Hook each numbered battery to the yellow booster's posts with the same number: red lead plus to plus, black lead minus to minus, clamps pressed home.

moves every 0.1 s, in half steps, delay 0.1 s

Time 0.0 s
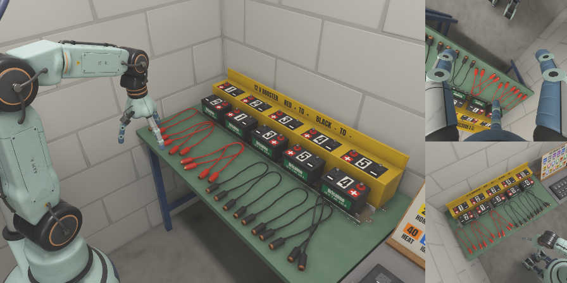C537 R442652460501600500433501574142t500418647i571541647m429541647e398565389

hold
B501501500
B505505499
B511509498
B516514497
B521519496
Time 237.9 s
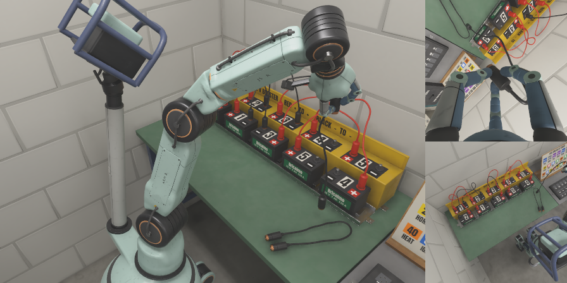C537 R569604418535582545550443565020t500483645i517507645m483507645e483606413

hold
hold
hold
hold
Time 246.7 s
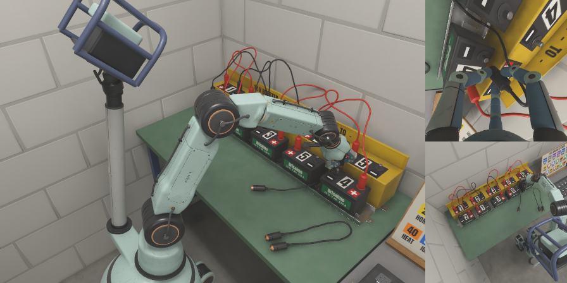C537 R606695470545583534566444549021t500483645i516508645m482508645e498614428

Rt499504498
hold
hold
R498502500506500499500
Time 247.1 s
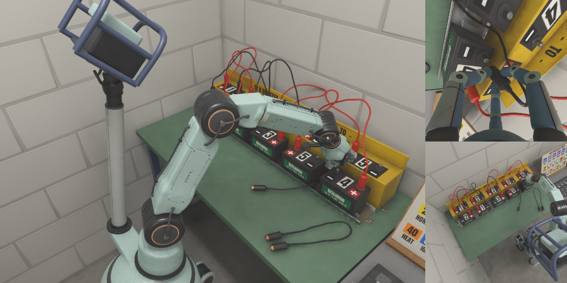C537 R606695470545583534566444549021t500483645i516508645m482508645e498614428

R496506500513500495500
R494512497515500493500
R494518497517500492500
R498520498
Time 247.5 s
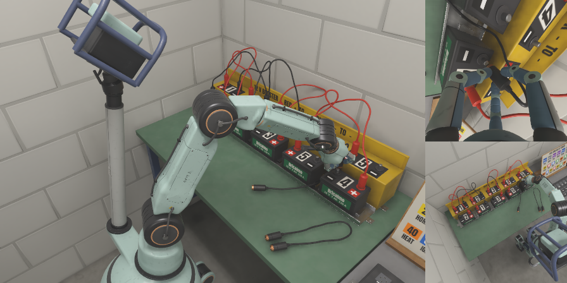C537 R605697470549576543563436543021t500483645i516508645m482508645e497613427

R500520498504500498500
R500518502
R500516502
R500510500
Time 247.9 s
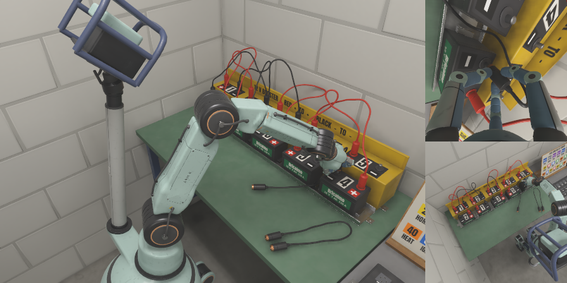C537 R605701470549575544563434542021t500483645i516509645m482508645e498614427

Rt499504499m527494485
Rt499506497i475494486m529492482
Rt499508497i473493484m531491480
R500504500t499510496i471491482m533489478
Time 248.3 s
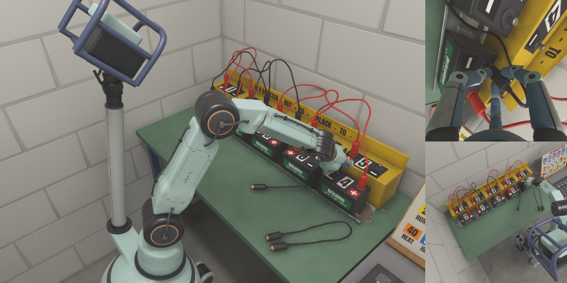C537 R605701470549575544563434542020t500483645i516509645m483508645e498614427

R500510500t499510496m532491480
R502516500t499509496i471492483m530492482
R502522500t499509496i472492483
R502522500t499508496m530491481
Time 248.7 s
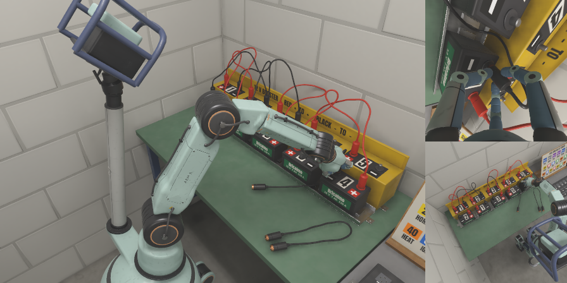C537 R605703469549575545563434542020t500485645i516509644m483510645e499615427

R502526500t499507496
R502530500t499506497i471491483
Rt500514491i476485485m524485485
Rt500513492
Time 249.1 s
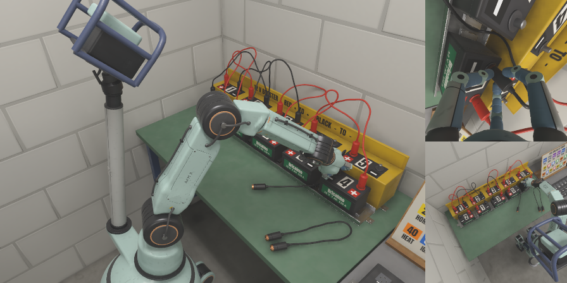C537 R604705469550574545562433541020t500487643i517511644m484512644e500615427

R504520502
hold
R504516502t500509496i481489490m518487490
R502508500t500503498i493496497m507495497
R502498500t500499500i501501500m499500500
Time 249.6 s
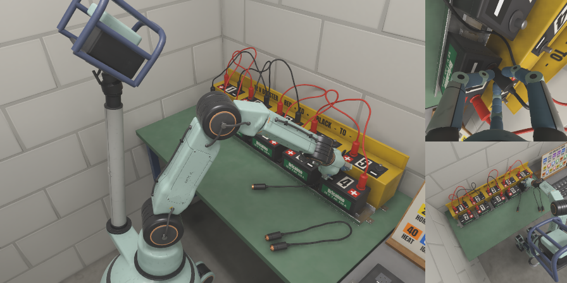C537 R604705469550574544562434541019t500488642i518510645m483512645e500615427

R500494500500500500500t500497500i502502500m498501500
R500490500
R500476500
R498460500m500501500
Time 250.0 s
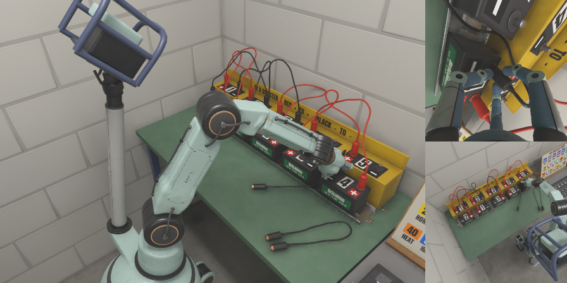C537 R605703469550575544562434541025t500485643i521511645m481512645e498614427

R491438493496500500500
R477420484492504499500i499500500
R451416469488508503500t500495502i500500501m500500501
R426424459483510508500t500488503i504503501m495502501
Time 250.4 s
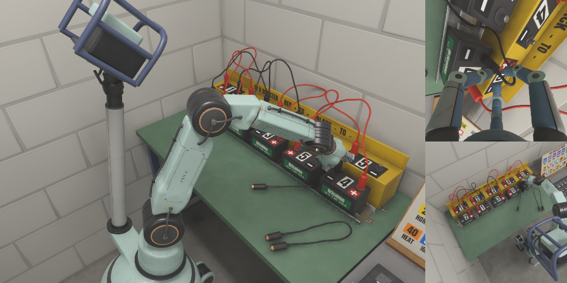C537 R599687465551577539564436543025t500484643i520512645m481513645e487608425

R405452463478512522500t500488503i505503501m494502501
R398486476474514538500t500491502
R403498489472516545500i503501501
R414500500473518548500t500498501m498500501
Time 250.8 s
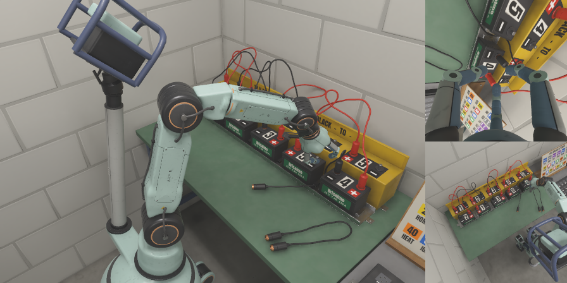C537 R580681459538590522578456545040t500472646i524514646m476515646e475604422

R427500511475522548500t500499500
R438504520477522548500t500499500
R447514527481522546500
R453528532485524547500
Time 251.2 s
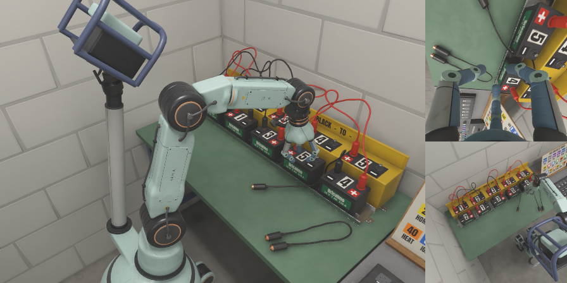C537 R562682462503600501594497533043t500471646i526515647m474515647e482607426

R459546532488524545500
R461562532490524545500
R463578531494526544500
R465590531496528542500
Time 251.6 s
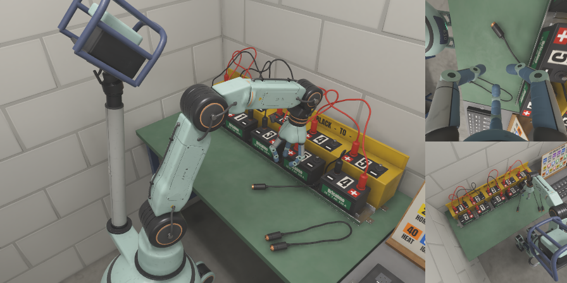C537 R554692468473596496595527516043t500470646i526515647m474515647e496615434

R467598531496528540500
R471600527499528536500
R478586522501524530500
R485560515502516520500
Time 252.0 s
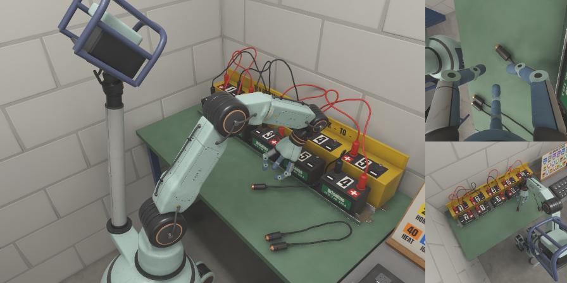C537 R546713475447584502584554496043t500470646i526515647m474515647e509625440

R491530507503508508500
R498508502502504502500
R500500500
hold
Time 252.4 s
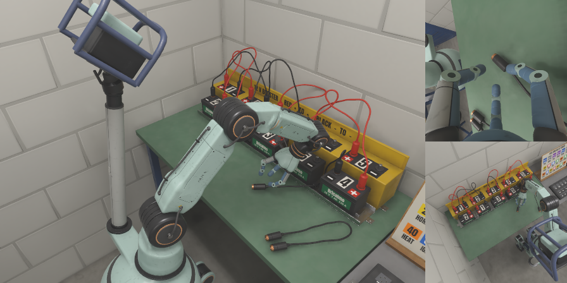C537 R544719476441581506580559491043t500470646i526515647m474515647e511628440

hold
hold
R494510503500498504500
R485522507501498508500
R481536508501500508500
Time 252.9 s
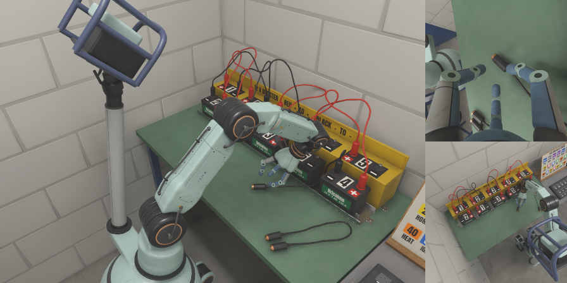C537 R543721477440579506579561492043t500470646i526515647m474515647e512629441

R479544506499500506500
R483540504500500504500
R490534503
R494528499
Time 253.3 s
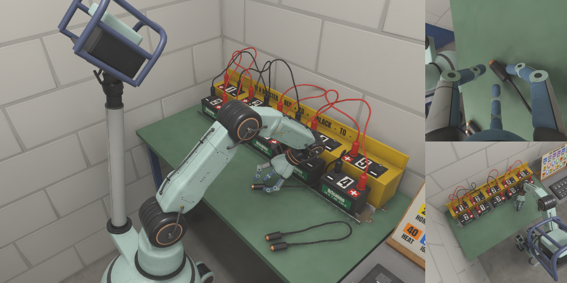C537 R539729478436577506576564492043t500470646i526515647m474515647e514632443

R498524500t500505500i494497500m506497500
R498514500t500511500i489494500m511494500
R500508500t500511500i489495500m511495500
R500506500t500512500i490495500m511495500
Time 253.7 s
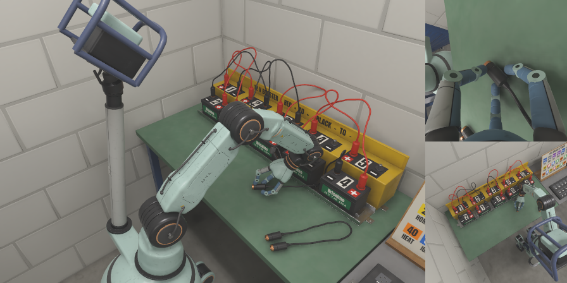C537 R539733478436577506576564492028t500477647i519510647m481510647e515633444

R500506500t500504498i494498497m505498497
Rt500513493i484492490m515492490
R498508500t500521487i475487482m524487482
R500506500t500523487i474487482m525487482
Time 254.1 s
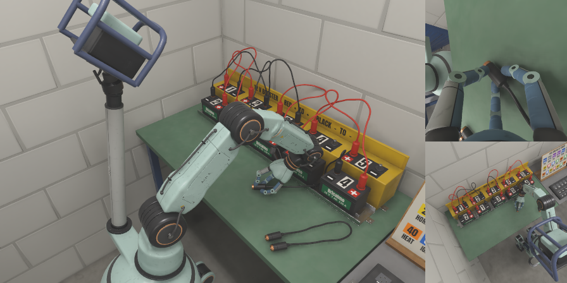C537 R539733478436577506576564493024t500478647i517508646m483508646e516633444

Ri475488484m525488484
Rt500521489
Rt500521490
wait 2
R504484500499500492500
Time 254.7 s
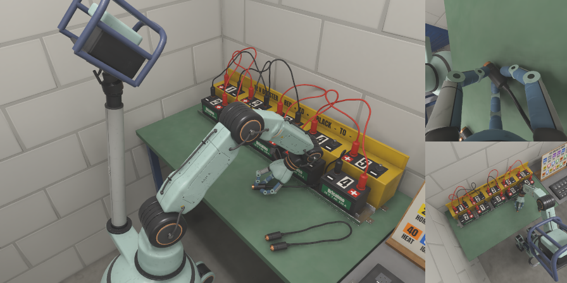C537 R539733478436576506576564493023t500479646i517507645m484508645e516634444

R508460499499498486500
R515432495499492474500
R523412494497486464500t500517491i474488483m525486483
R527408491500476460500
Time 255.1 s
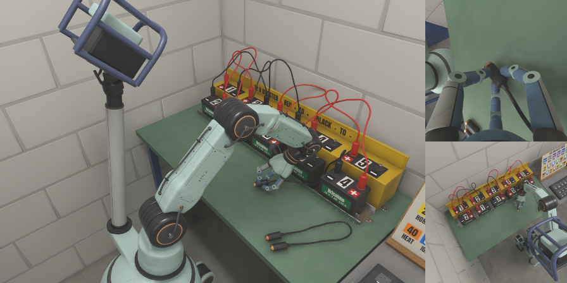C537 R542720477451587502587549497021t500482645i517507645m484508645e506623440

R529416489502468460500
R531418489504464460500
R533414487506464460500
R536402485508464461500
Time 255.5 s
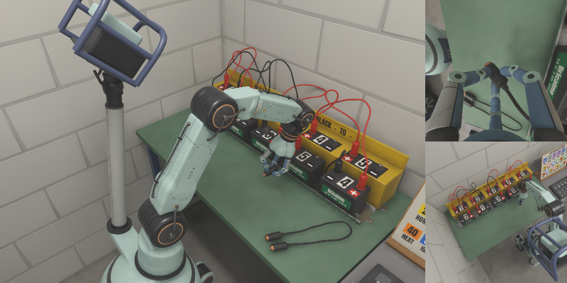C537 R549704475476597496595524518021t500482645i517507645m483508645e492613434

R540390484510466461500
R542384486514470463500
R544382486515472465500
R548386486517472467500
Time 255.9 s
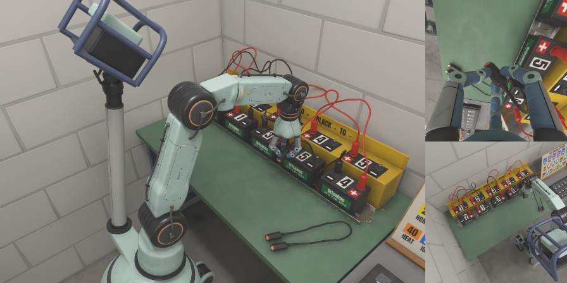C537 R559680471505600503591494542021t500482645i517507645m483508645e479606426

R551392487519470468500
R559404490521470466500i474489483m525487483
R563418492526470464500
R571432497530468465500
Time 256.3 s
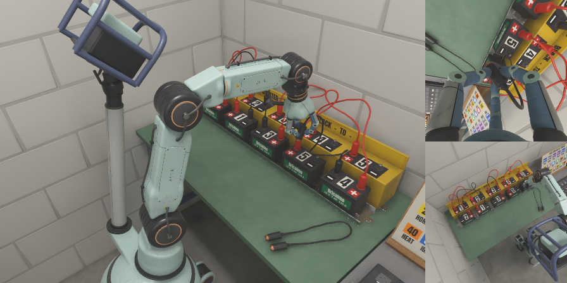C537 R571656469527594522574466558021t500482645i516508645m483508645e474604422

R578446505529470469500
R587466536520480478500
R592488569511490489500
R588508591
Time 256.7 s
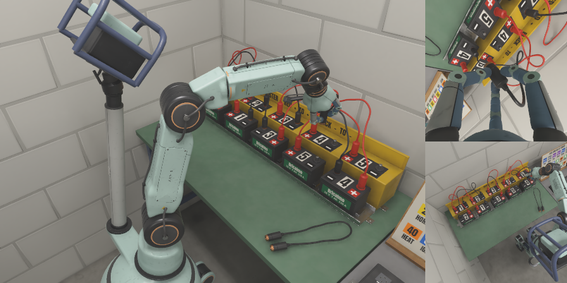C537 R589646475538582543554443562021t500482645i516508645m483508646e486608425

R579522594
R564550583502500498500
R552582567
R538602548
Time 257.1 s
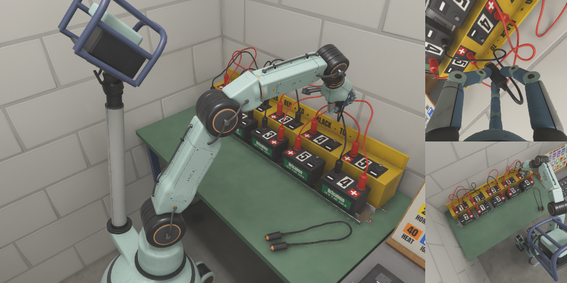C537 R606654493538581544553442562021t500482645i516508645m483508645e504620434

R525610531i474489483m526488483
R514604519
R509590513
R503570506
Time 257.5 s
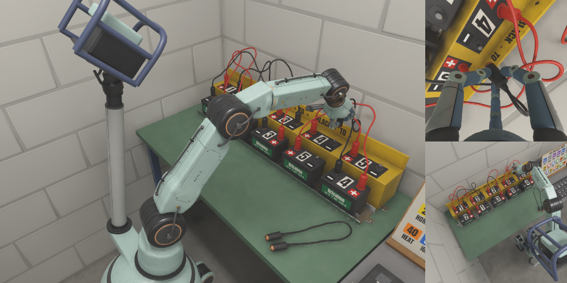C537 R611677500538581545553441562020t500482645i516508645m483508645e508623437

R502552504
R500526502t500516492i473490483
hold
hold
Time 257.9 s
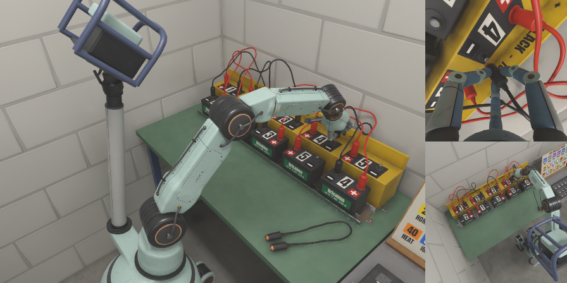C537 R611686500538581545552441562020t500482645i516508645m483508645e508624438

hold
hold
hold
R500502500
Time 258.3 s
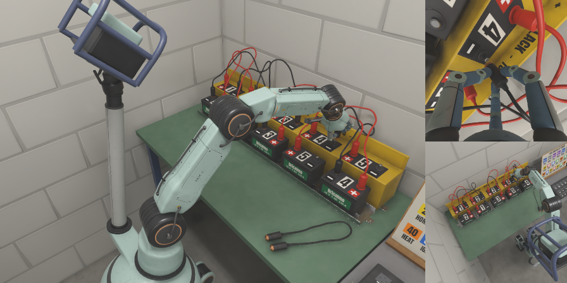C537 R611686500538581545552441562020t500482645i516508645m483508645e508624438

R500508504504500498500
R499514506506500499500
R500516504504500500500i472491482m526489483
R500518502
